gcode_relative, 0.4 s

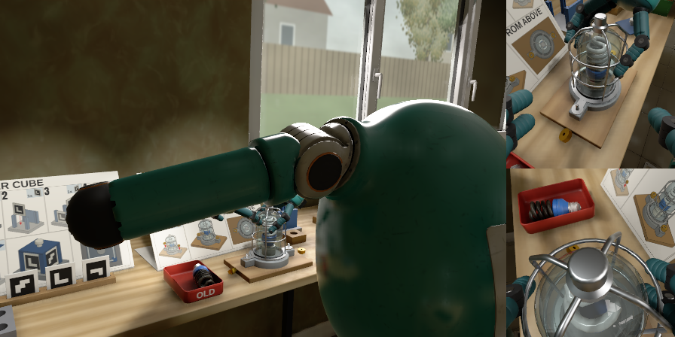R 455 20 137, 18 71 -68, 97 -25 0, 90, tips 0 -57 146, 12 54 147, -12 47 146. L 390 155 192, 38 -72 -58, -88 -47 0, 99, tips 0 59 145, 12 -57 147, -12 -57 147. Base. Camera -456 651 512, 83 -53 -19, -53 -85 3

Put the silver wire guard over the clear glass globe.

T1 G91 G1 X0.0 Y-0.3 Z1.3 A0.0 B0.0 C0.0 S96.5
T1 M100 (thumb) 0.0 -13.4 -0.8
T1 M100 (index) 0.0 15.1 -0.1
T1 M100 (middle) 0.0 9.0 0.0
T2 G91 G1 X18.6 Y0.1 Z-20.9 A8.2 B3.0 C-3.9 S67.2
T2 M100 (thumb) 0.0 -8.6 0.0
T2 M100 (index) 0.0 15.7 0.0
T2 M100 (middle) 0.0 14.9 0.0
